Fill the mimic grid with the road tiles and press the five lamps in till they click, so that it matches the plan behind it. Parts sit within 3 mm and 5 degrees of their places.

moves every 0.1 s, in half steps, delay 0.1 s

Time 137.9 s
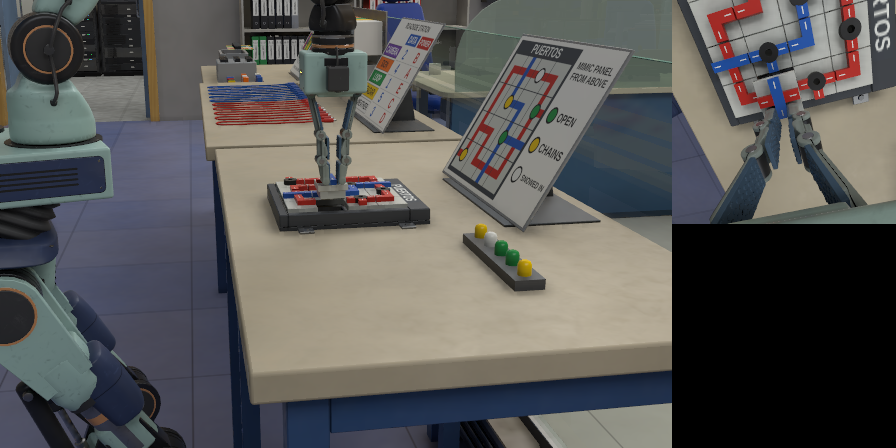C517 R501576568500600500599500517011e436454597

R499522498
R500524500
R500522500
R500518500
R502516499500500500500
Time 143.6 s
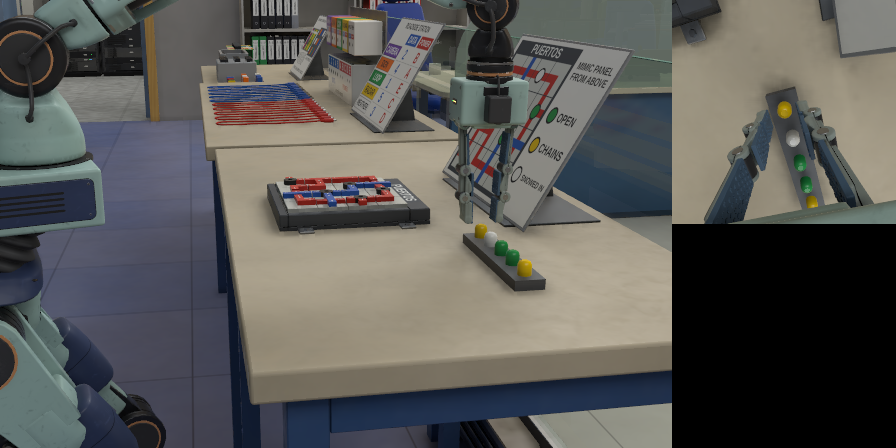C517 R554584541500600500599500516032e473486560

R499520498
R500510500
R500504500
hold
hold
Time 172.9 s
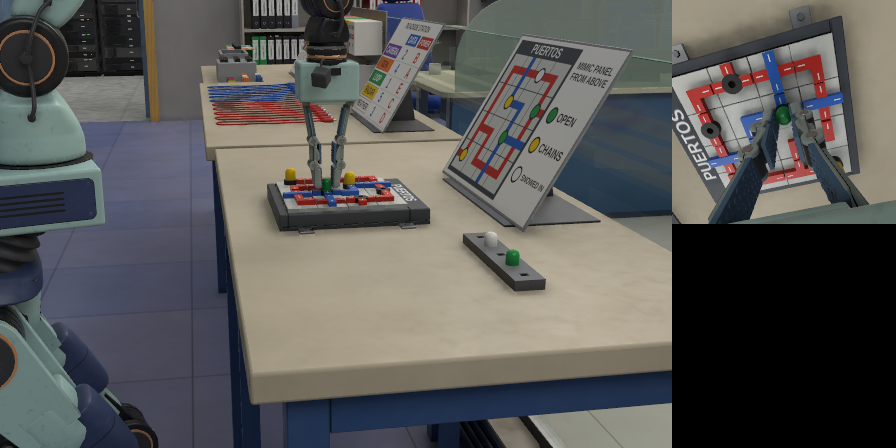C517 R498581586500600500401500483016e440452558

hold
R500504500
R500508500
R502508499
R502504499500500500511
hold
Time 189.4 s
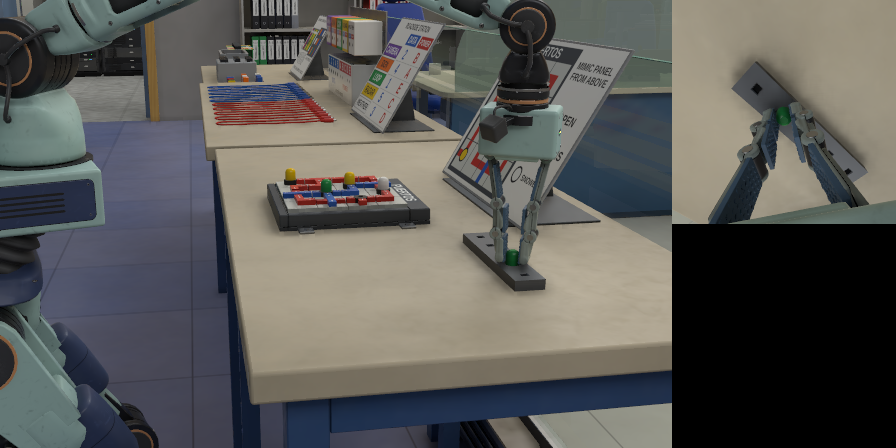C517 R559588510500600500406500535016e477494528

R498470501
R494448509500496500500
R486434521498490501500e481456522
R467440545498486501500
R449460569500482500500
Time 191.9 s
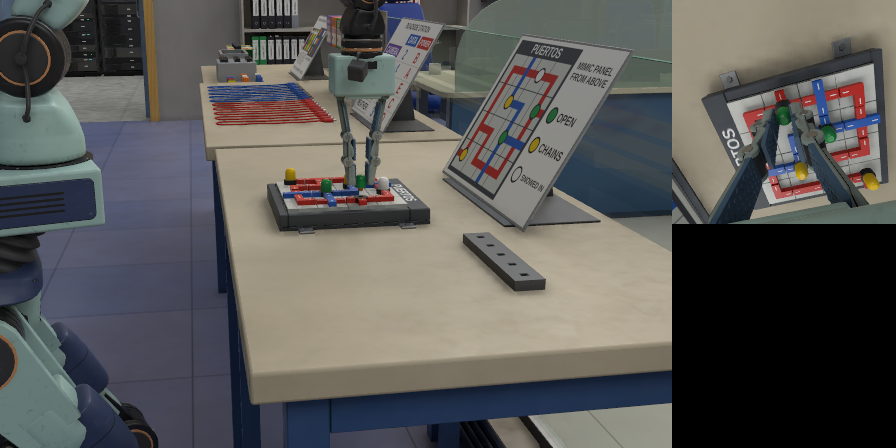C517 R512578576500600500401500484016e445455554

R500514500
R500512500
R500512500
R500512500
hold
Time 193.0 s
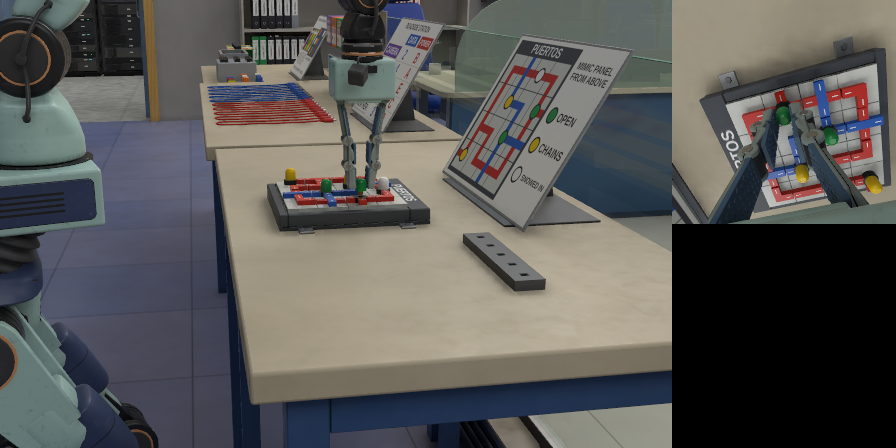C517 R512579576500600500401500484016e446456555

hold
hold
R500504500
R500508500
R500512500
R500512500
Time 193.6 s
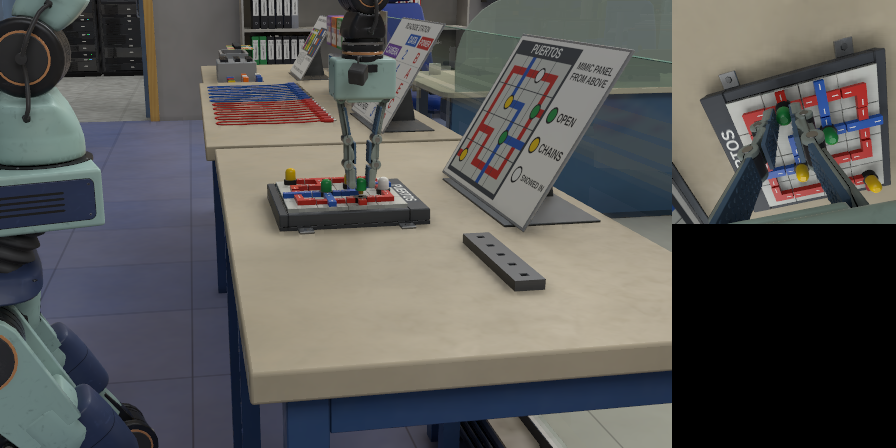C517 R512579576500600500401500484016e446456555

R500510500
R500512500
hold
R500514500
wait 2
R500504500
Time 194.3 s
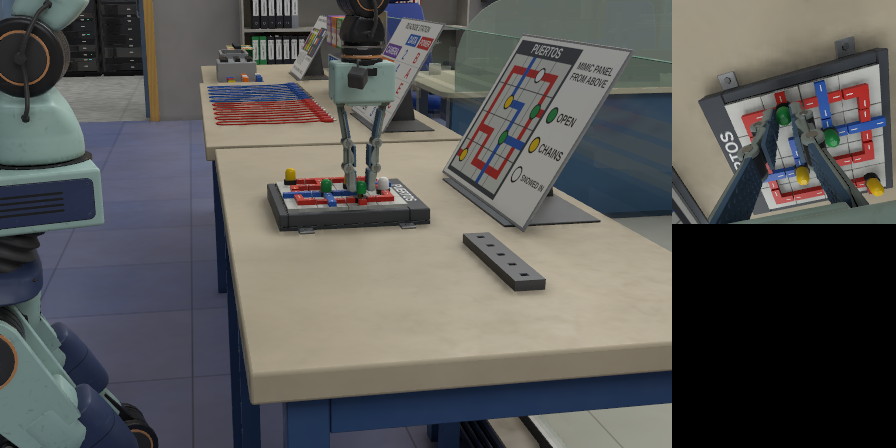C517 R512580576500600500401500484016e447456555

R500496500
R500490500
R500488500
hold
R501498502
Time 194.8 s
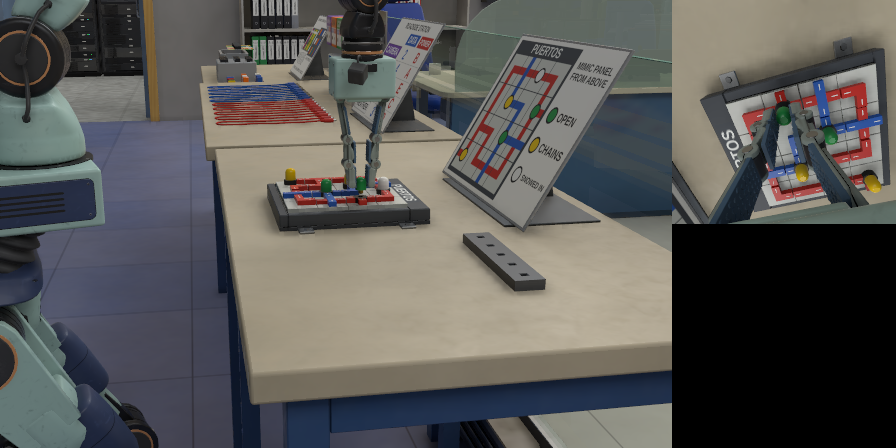C517 R512579576500600500401500484016e446455554

hold
hold
R500504500
R500510500
R500512500
R500512500
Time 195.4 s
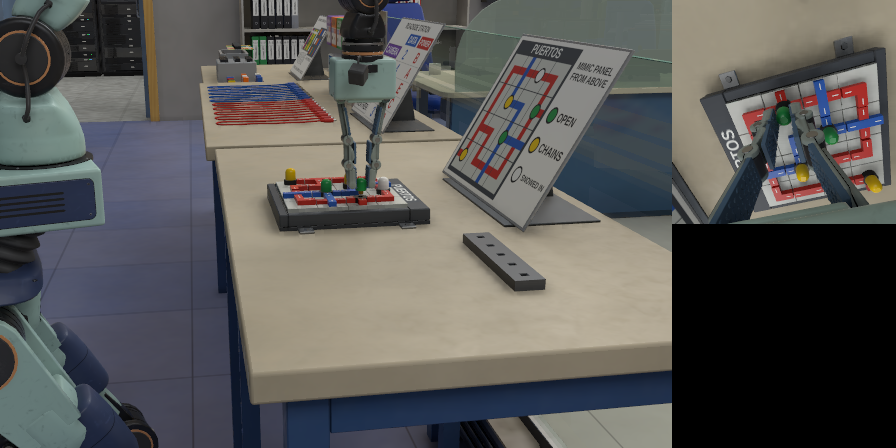C517 R512579576500600500401500484016e446456555

R500510500
R500514500
hold
hold
R500504500
R500496500
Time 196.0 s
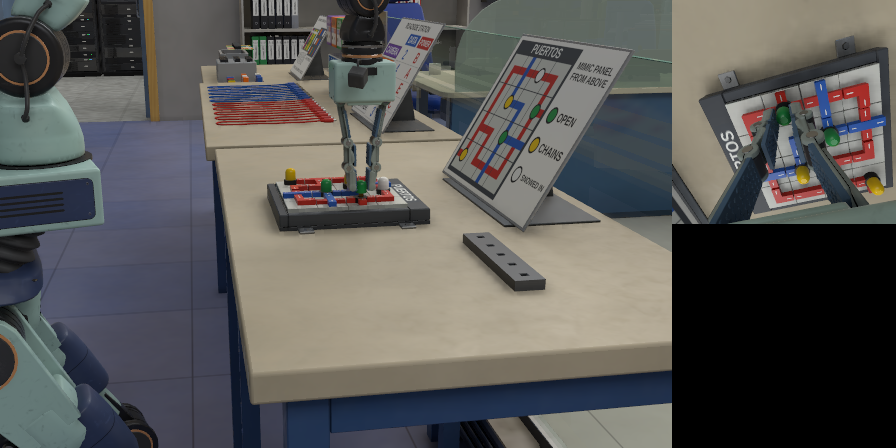C517 R512580576501600500401501484016e447456555

R500490500
R500488500
hold
hold
hold
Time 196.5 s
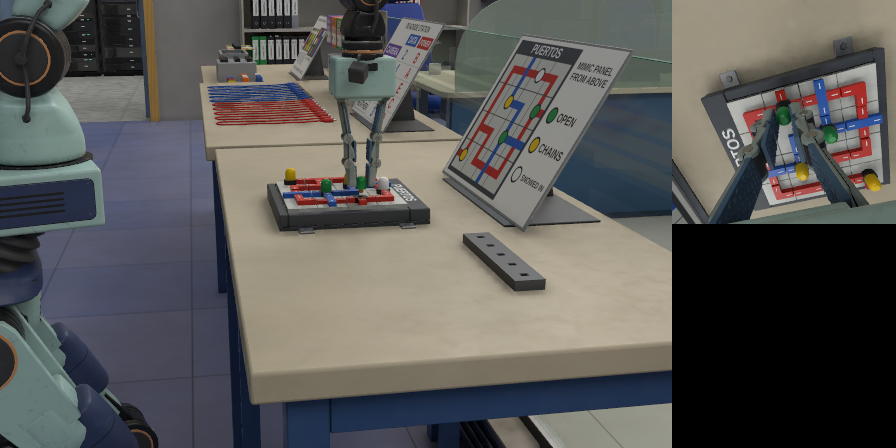C517 R512578576500600500401500484016e446455555

R500504500
R500508500
R500512500
R500512500
R499512498
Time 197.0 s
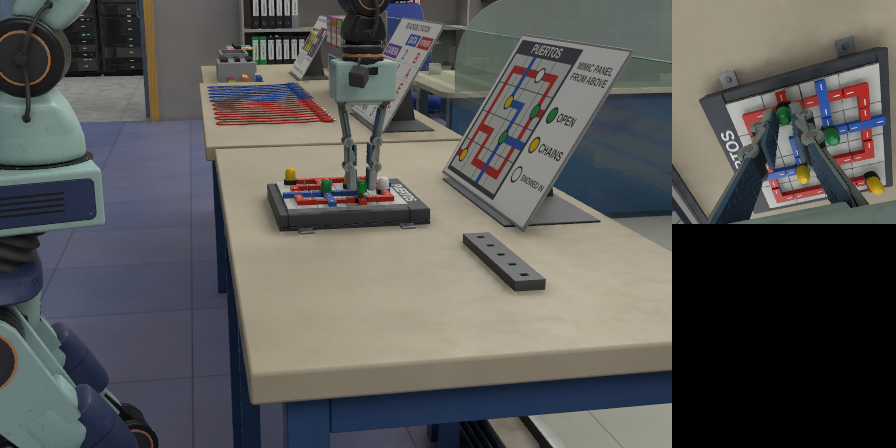C517 R512580576500600500401500484016e446456555

R499514498
hold
hold
R500504500
R500496500
R499490498
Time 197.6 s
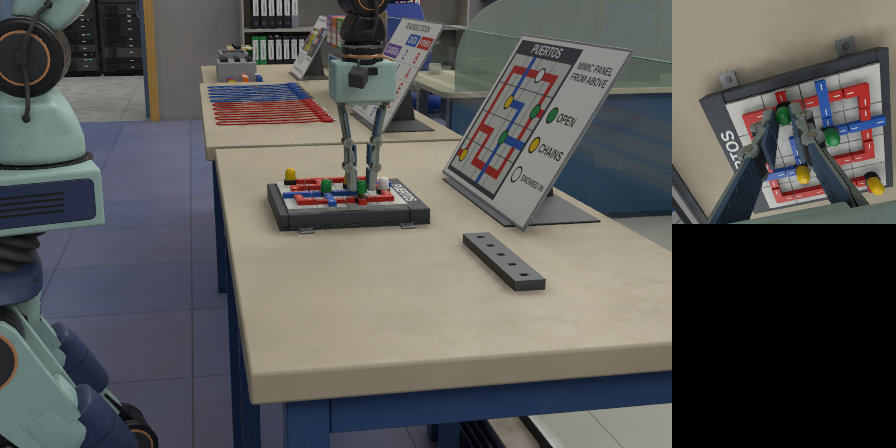C517 R512580576500600500401500484016e446456555

R499488498
R500494500
hold
hold
hold
R500504500
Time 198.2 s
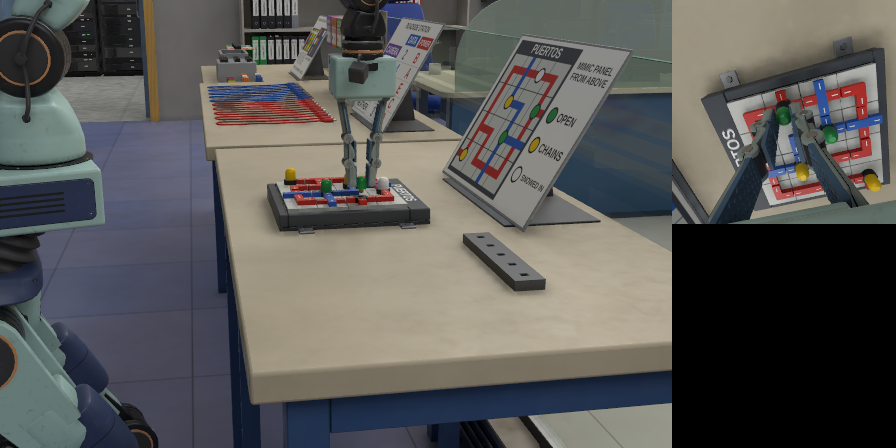C517 R512578576500600500401500484016e446455554

R500510500
R500512500
R500512500
R500512500
R500514500
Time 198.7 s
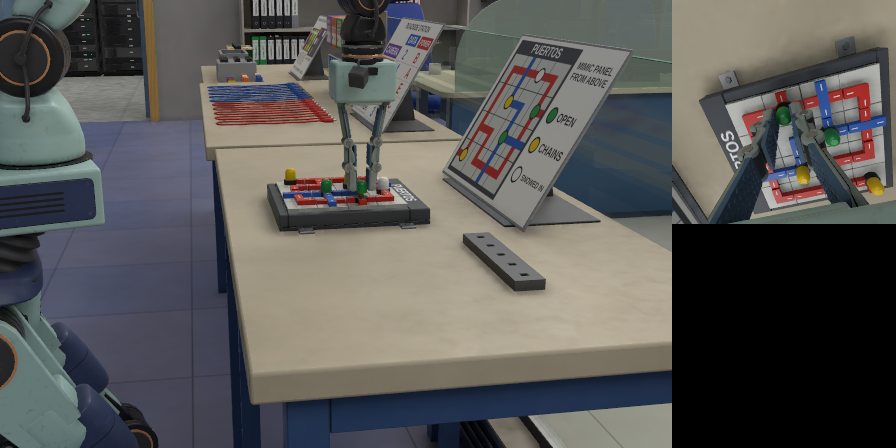C517 R512580576500600500401500484016e447456555

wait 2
R500504500
R500496500
R500490500
R500488500
R500494500
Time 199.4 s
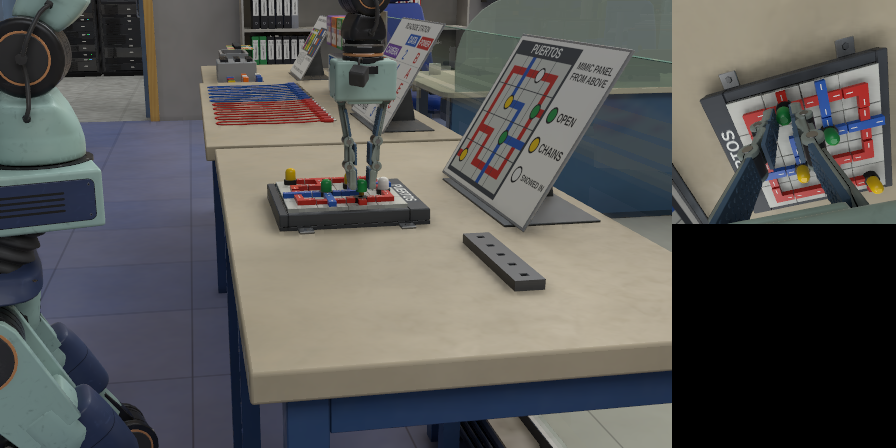C517 R512579576500600500401500484016e446456554

hold
hold
R500504500
R497506500
R497506500
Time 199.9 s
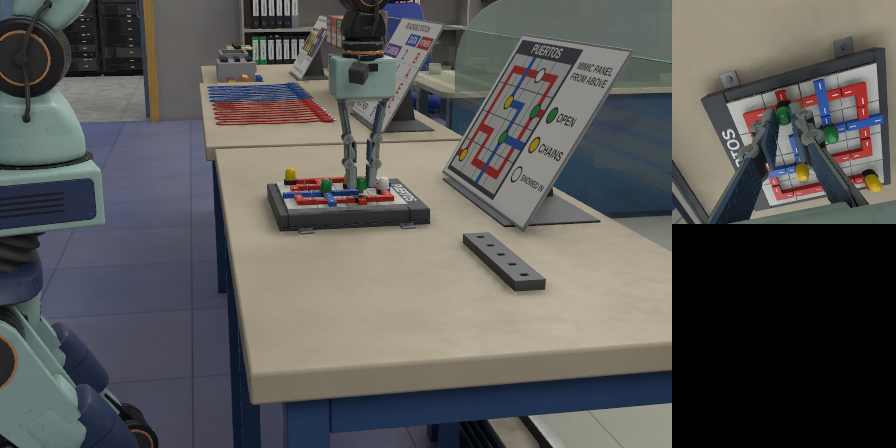C517 R512579576500600500401500484016e446455554

hold
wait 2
R500502500
R502504499
R502506499
R500510500
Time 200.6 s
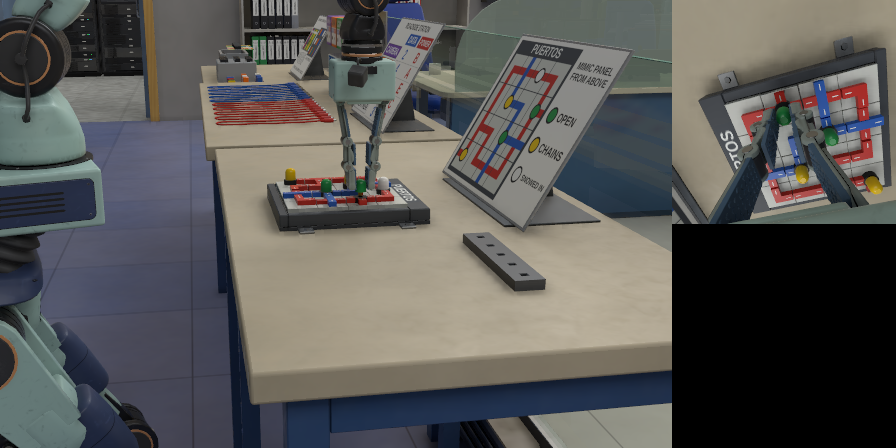C517 R512580576500600500401500484016e446456554

R500510500
R500512500
R500514500
hold
hold
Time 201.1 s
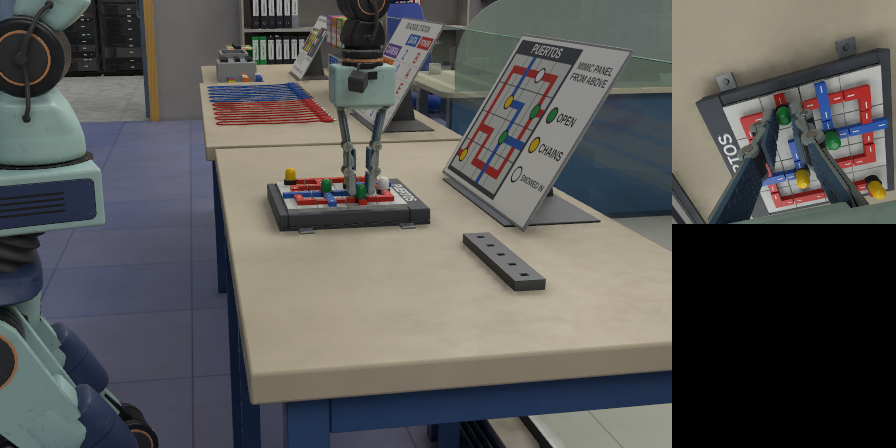C517 R512582576500600500401500484016e447456555

R500508500
R500514500
R500518500
R500520500
hold
R500518500
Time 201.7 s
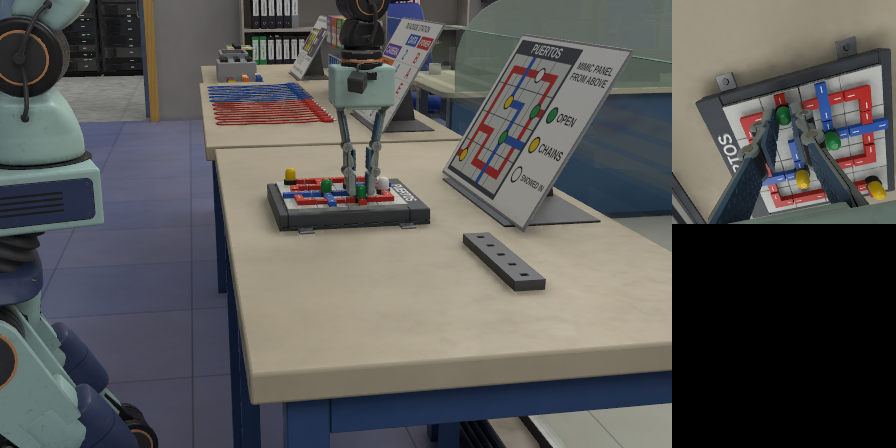C517 R512582576500600500401500484016e448457555

R500510500
R500500500
R500496500
R500494500
hold
hold
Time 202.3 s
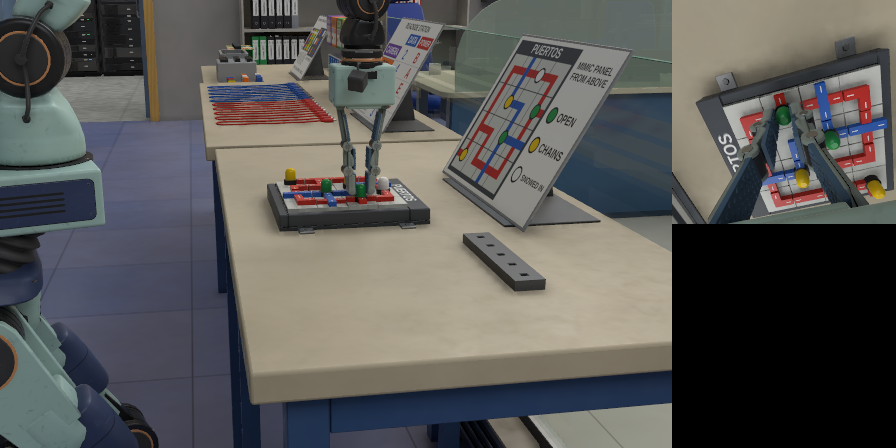C517 R512581576500600500401500484016e447456555

hold
R500504500
R500508500
hold
R500502500500498500510
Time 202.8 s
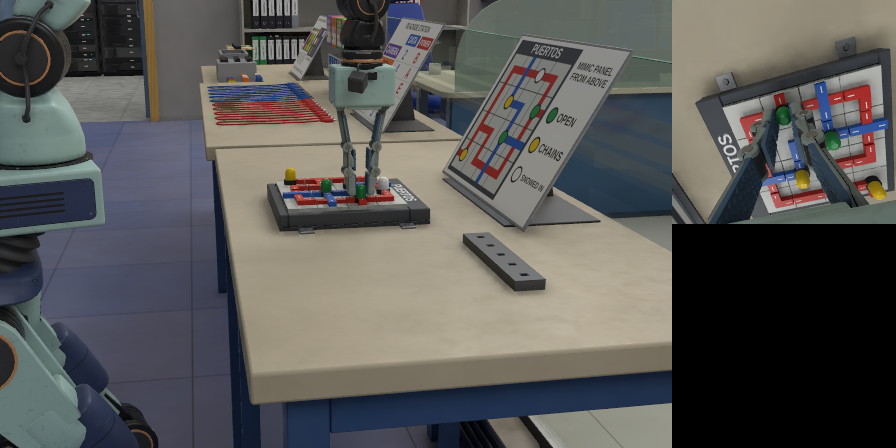C517 R512582576500600500401500484016e447456555

hold
R500502500500500500500
hold
R500498500
R500490500
R500478500
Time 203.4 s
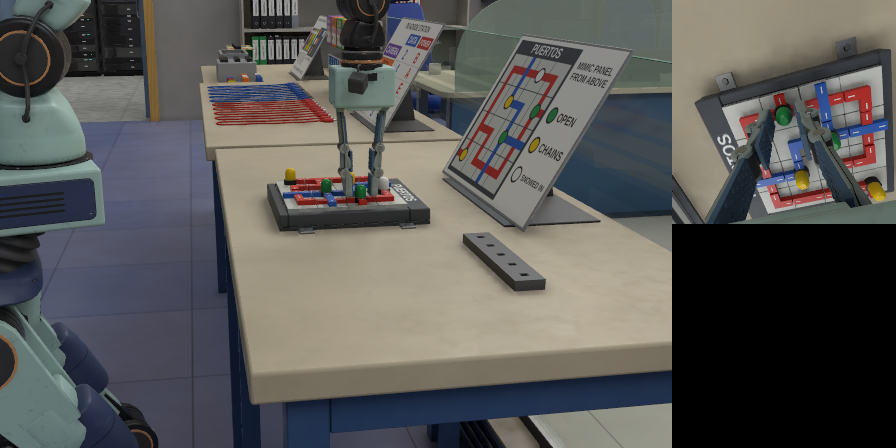C517 R512582576500600500401500484026e447456555

R500462500
R500448500500500500540
R497434500500500500540
R493426498500500500540
R486422495500500500540
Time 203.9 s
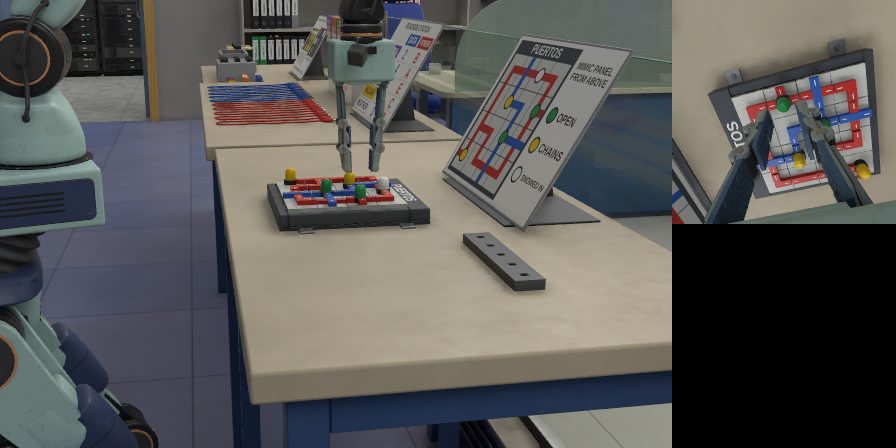C517 R512570576500600500401500484035e441452553

R478420494500500500540
R467426493500500503540
R458438491500500503540
R456450491498500501540
R458458491500500500534
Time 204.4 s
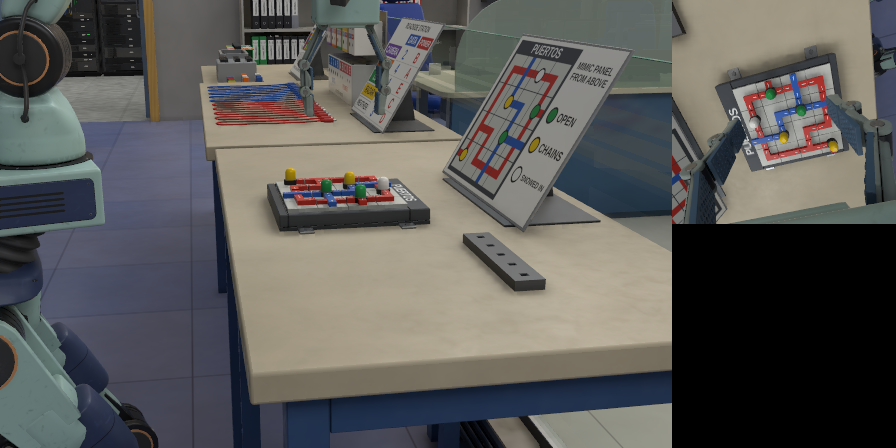C517 R505550574500600500401500484104e427445550

R470470493
R482482496
R492492499
R497498500
hold
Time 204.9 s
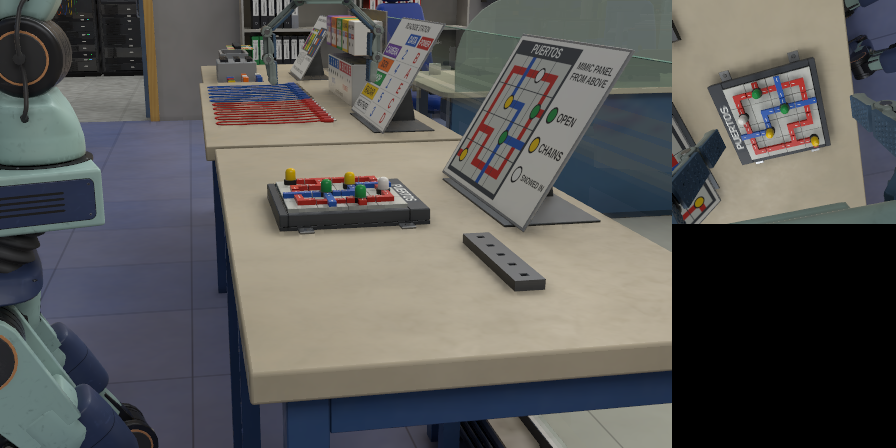C517 R497542573501600500401501484138e418442548

hold
hold
hold
hold
hold
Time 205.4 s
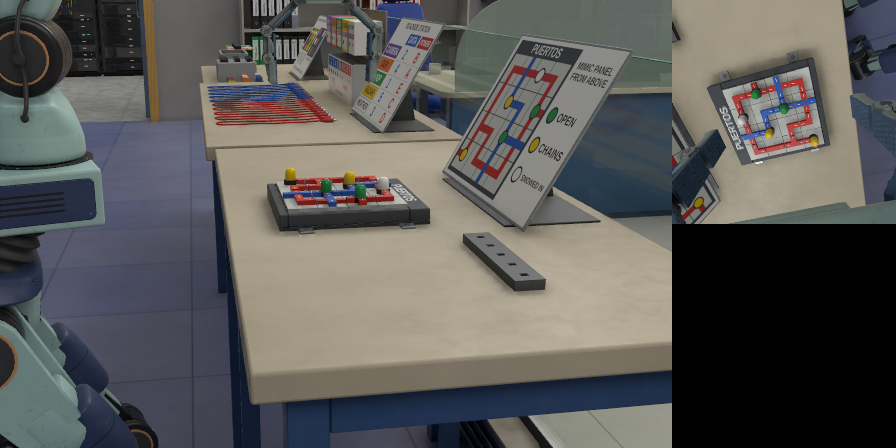C517 R497542573500600500401500484138e418442548

hold
hold
hold
hold
hold
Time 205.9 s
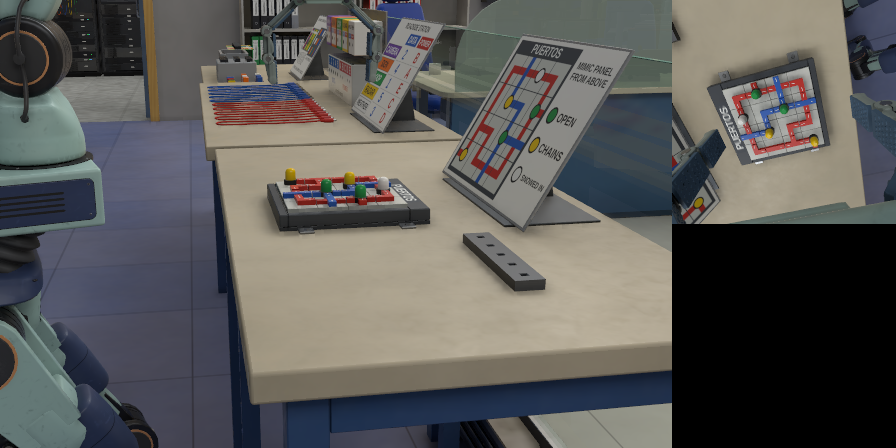C517 R497542573500600500401500484138e418442548

done
